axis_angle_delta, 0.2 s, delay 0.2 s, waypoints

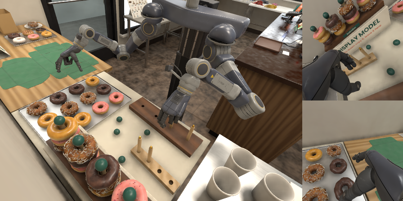R 539 -407 152, 31 39 -87, 79 -62 0, 96, tips 15 -12 123, 23 106 124, 6 106 125, -10 40 66, -21 39 59. L 475 227 191, -1 0 -100, -100 0 1, 40, tips 15 -19 124, 24 -74 126, 6 -74 125, -10 -40 66, -21 -39 59. Base. Camera 868 415 689, -60 -42 -68, -64 76 9

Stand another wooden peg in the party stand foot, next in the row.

right position: -0.1 0.0 0.0; rotation: -0.44 0.40 0.80 0.4; thumb: 0.0 0.0 0.0; index: -0.1 0.0 0.0; middle: 0.0 0.0 0.0; ring: 0.0 0.0 0.0; little: 0.0 0.0 0.0
left position: 9.0 1.4 -1.3; rotation: 0.20 -0.91 0.36 0.6; gripper: 4.0; thumb: 0.0 0.0 0.0; index: 0.0 0.0 0.0; middle: 0.0 -0.1 0.0; ring: 0.0 0.0 0.0; little: -0.1 0.0 -0.1
base: 0.0 -0.1 0.0
